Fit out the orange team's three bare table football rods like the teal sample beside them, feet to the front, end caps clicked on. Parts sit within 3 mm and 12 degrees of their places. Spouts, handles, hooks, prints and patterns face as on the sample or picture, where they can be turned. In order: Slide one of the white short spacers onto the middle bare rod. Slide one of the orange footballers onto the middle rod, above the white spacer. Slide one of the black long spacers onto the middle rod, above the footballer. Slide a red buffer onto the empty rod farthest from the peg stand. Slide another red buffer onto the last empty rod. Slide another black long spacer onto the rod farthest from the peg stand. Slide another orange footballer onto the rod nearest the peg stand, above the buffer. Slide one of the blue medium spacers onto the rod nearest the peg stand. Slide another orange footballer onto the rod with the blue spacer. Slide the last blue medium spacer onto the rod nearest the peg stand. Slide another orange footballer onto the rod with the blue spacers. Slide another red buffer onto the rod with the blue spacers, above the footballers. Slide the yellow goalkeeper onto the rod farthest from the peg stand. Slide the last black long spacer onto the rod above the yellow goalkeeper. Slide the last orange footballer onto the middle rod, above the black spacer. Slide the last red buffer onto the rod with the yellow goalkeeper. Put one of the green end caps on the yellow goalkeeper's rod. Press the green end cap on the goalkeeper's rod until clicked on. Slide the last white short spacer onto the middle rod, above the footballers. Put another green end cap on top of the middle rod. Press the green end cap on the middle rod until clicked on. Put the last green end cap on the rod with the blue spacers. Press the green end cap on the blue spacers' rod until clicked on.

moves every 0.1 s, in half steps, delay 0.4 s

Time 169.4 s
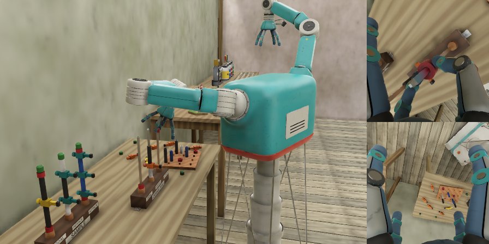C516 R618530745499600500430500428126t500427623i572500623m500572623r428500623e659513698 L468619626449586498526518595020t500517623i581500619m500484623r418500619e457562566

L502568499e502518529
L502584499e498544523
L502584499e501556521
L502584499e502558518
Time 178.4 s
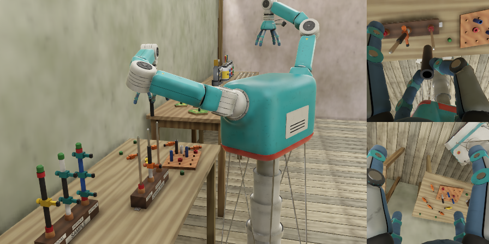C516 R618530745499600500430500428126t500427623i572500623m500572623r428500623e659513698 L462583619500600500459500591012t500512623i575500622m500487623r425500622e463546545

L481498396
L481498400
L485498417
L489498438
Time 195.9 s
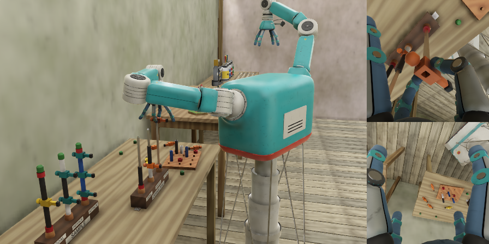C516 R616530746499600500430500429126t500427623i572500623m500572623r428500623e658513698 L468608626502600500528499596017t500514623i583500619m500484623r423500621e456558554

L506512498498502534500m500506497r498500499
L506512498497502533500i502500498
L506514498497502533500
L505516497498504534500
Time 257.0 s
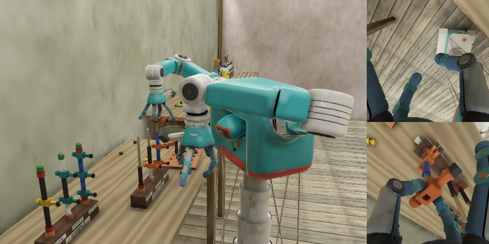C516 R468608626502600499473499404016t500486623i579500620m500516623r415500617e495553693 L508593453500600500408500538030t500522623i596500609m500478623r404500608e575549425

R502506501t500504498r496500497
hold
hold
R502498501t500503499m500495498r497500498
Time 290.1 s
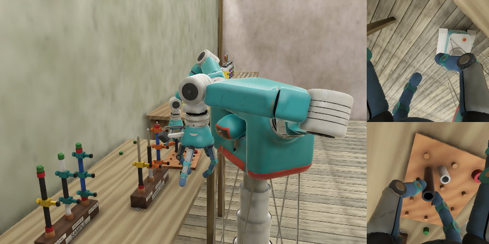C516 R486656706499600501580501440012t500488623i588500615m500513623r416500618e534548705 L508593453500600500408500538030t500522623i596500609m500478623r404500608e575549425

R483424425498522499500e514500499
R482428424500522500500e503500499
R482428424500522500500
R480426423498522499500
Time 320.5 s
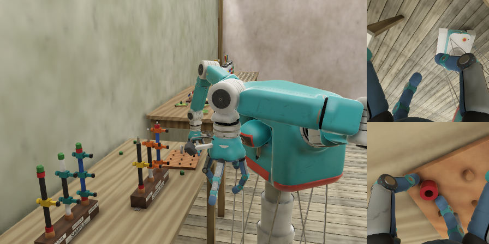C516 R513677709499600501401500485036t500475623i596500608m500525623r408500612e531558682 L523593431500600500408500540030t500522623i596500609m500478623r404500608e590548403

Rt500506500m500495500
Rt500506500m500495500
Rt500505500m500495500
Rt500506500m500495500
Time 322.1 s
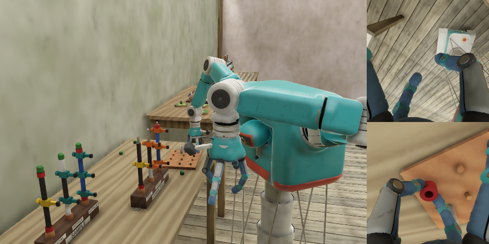C516 R512667706499600500401499484018t500485623i587500615m500517623r414500617e543552683 L523593431500600500408500540030t500522623i596500609m500478623r404500608e590548403

R465432420500484500500
R465434420500484500500
R463432419500486500500i497500502
R463434419497486501500
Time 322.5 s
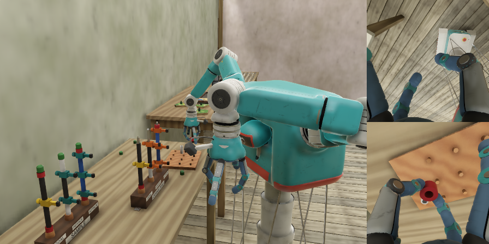C516 R506650693500600501403500475018t500485623i580500619m500517623r419500619e553543681 L523593431500600500408500540030t500522623i596500609m500478623r404500608e590549403

R465434420497486501500
R463434419498486499500
R462434421500484500500
R463434419500484500500
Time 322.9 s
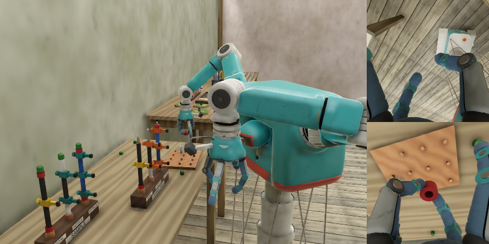C516 R498636675499600501406500465018t500485623i577500621m500517623r420500620e556540679 L523593431500600500408500540030t500522623i596500609m500478623r404500608e590549403

R465434420498486499500
R465434420498486499500
R463432419499486502500
R462434417500486500500
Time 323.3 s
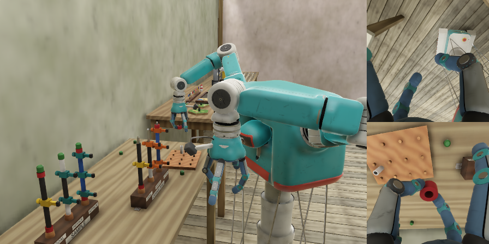C516 R490622658500600501411500454018t500485623i576500622m500517623r420500620e553540680 L523593431500600500408500540030t500522623i596500609m500478623r404500608e590549403

R462440417500484500500
R462448414498484499500
R459456410498486499500
R457468406500486500500
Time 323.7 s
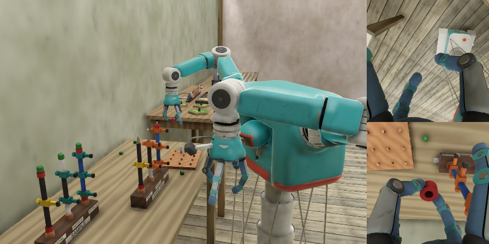C516 R482608640500600500416500445018t500485623i576500622m500517623r420500620e541544680 L523593431500600500408500540030t500522623i596500609m500478623r404500608e590549403

R456480404499484502500e398524453
R457490402499484502500
R458494400500486500500
R457498402500486500500
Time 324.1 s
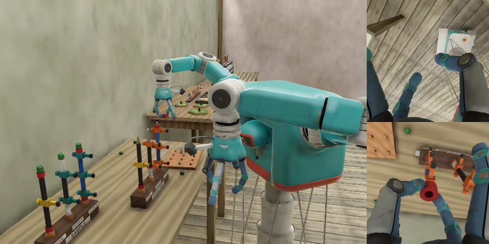C516 R473599621501600500423500436018t500485623i576500622m500517623r420500620e520551675 L523593431500600500408500540030t500522623i596500609m500478623r404500608e590549403

R455498401499484502500
R455498401499484502500
R459498403500486500500
R464498417500488500500
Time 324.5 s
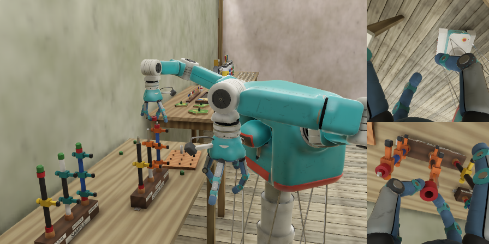C516 R463598599501600500431500428018t500485623i576500622m500517623r420500620e499556661 L523593431500600500408500540030t500522623i596500609m500478623r404500608e590549403

R473496439499490502500
R486496464
R495496484
hold
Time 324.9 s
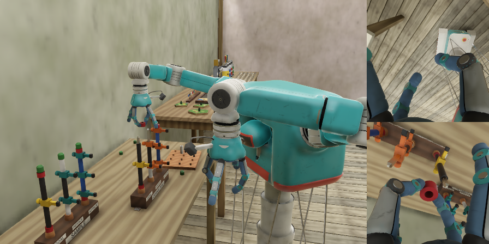C516 R454598579501600500439501421018t500485623i576500622m500517623r420500620e486559642 L523593431500600500408500540030t500522623i596500609m500478623r404500608e590549403

R500498500
hold
hold
hold
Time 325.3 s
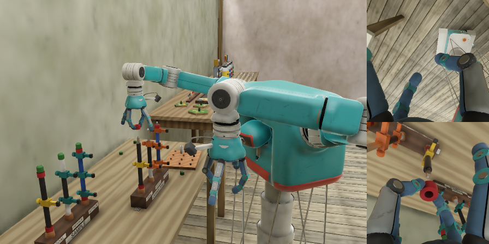C516 R452598574500600499441500420018t500485623i576500622m500517623r420500620e483559637 L523593431500600500408500540030t500522623i596500609m500478623r404500608e590549403

hold
hold
R503496502
hold
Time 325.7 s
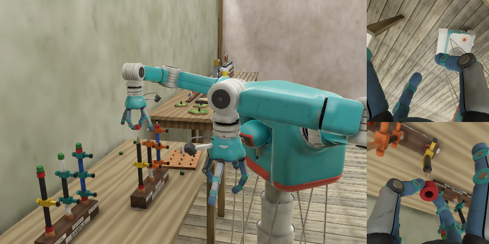C516 R452598574500600499441500420018t500485623i576500622m500517623r420500620e483559637 L523593431500600500408500540030t500522623i596500609m500478623r404500608e590549403

hold
hold
R501522503501500498500e501502503
R502544504t500507497i499500500m500490496e501514507
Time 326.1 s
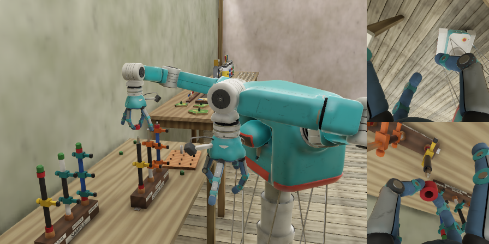C516 R452598574500600499441500420018t500485623i576500622m500517623r420500620e484559638 L523593431500600500408500540030t500522623i596500609m500478623r404500608e590549403

R502548504m500491496
R502538501t500506497i501500500
R503538499i502500499m500492496r499500499
R503538499t500505498i503500499m500492497
R502524501i503500498
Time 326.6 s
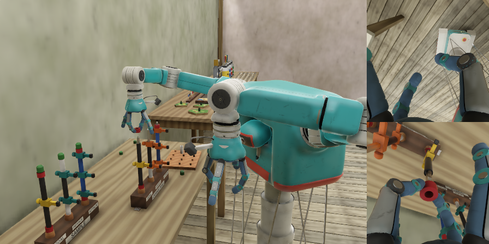C516 R452604575501600500441501420018t500485623i575500622m500517623r420500620e483562639 L523593431500600500408500540030t500522623i596500609m500478623r404500608e590549403

R502506501i503500498m500493497
Ri503500498
hold
Ri502500499r499500499 E499500
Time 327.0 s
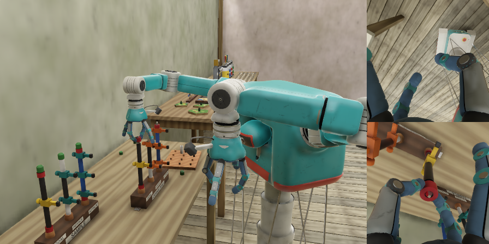C516 R452613574501600500440501420019t500485623i577500621m500517623r420500620e483565639 L523593431500600500408500540030t500522623i596500609m500478623r404500608e590549403

E483500
E453500
E418500
E389500
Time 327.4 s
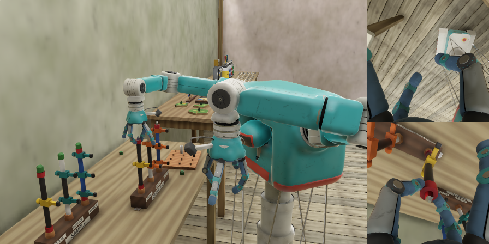C516 R452613575501600500441500420019t500485623i581500619m500517623r419500619e483565639 L523593431500600500408500540030t500522623i596500609m500478623r404500608e590549403

E375500
E377500
E396500
E430500
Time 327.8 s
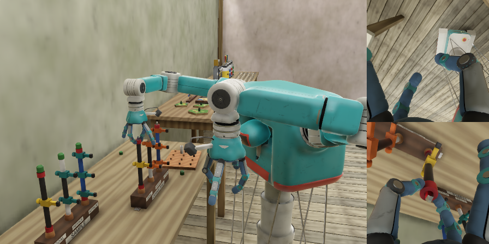C516 R452613575501600500441500420019t500485623i581500619m500517623r419500619e483565639 L523593431500600500408500540030t500522623i596500609m500478623r404500608e590549403

hold
hold
hold
hold
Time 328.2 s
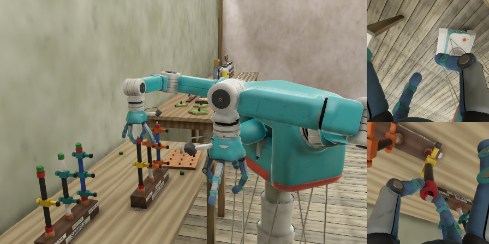C516 R452613575501600500441500420019t500485623i581500619m500517623r419500619e483565639 L523593431500600500408500540030t500522623i596500609m500478623r404500608e590549403

hold
hold
Rt500505498i501500500m500494497r499500500
Rt500502499m500497499
Rt500499500i499500500m500501500r501500500
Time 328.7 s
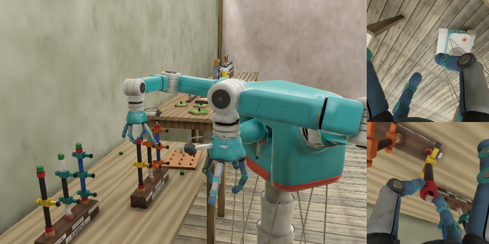C516 R452613575501600500441500420019t500485623i581500619m500517623r419500619e483565639 L523593431500600500408500540030t500522623i596500609m500478623r404500608e590549403

R502490501t500498500i499500500m500502500r501500500
R503468503t500497500m500503500
R507446510t500496500m500504500
R522434533500498500500t500492500i506500497m500507500r494500497
R539434562i508500495m500505500r492500495
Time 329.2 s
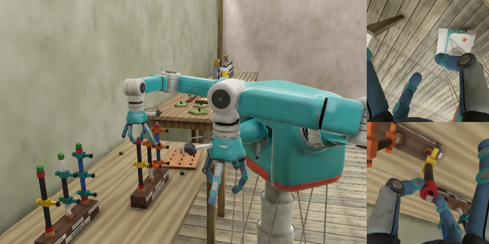C516 R452612575501600500441500420022t500483623i581500619m500519623r419500619e483565639 L523593431500600500408500540030t500522623i596500609m500478623r404500608e590549403

R549450582501496502500i509500494r491500494
R556470592i509500493r491500494
R558486593500498500500
R557492596499498498500i505500496r495500496
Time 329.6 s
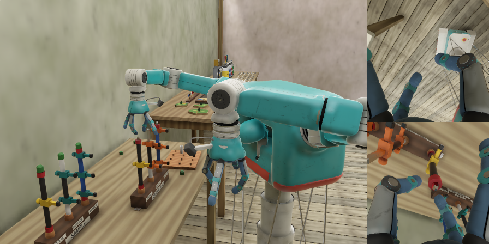C516 R456600581501600500441500419034t500476623i586500616m500524623r414500616e487559645 L523593431500600501408500540030t500522623i596500609m500478623r404500608e590549403

R558496598499496498500
R559498595
R558498593500498500500i501500499
R556496594500498500500
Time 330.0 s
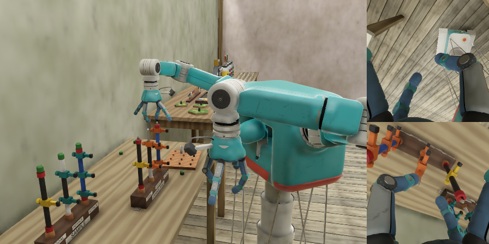C516 R468596601500600499443500418037t500475623i594500610m500525623r405500610e502555664 L523593431500600501408500540030t500522623i596500609m500478623r404500608e590549403

R557498596
R557504596502498499500e628466525
R555524588502496499500
R548548580500496500500
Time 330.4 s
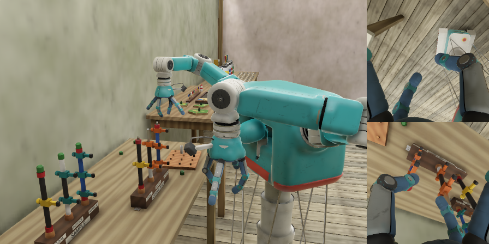C516 R480596622500600499445499417037t500475623i596500609m500525623r404500609e526549677 L523593431500600501408500540030t500522623i596500609m500478623r404500608e590549403

R533574557500496500500
R518594532
R508606512500498500500
R503608503500496500500
